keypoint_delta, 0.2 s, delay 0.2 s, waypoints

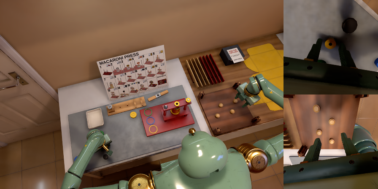R 500 1058 454, 0 100 0, 47 0 -88, 50. L -286 1200 238, 1 100 -1, -83 0 -56, 43. Base. Camera 1240, -5 90 43, 100 5 0

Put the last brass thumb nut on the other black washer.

R500500501501500499500500498 L500511500500500500501500499 B500500500
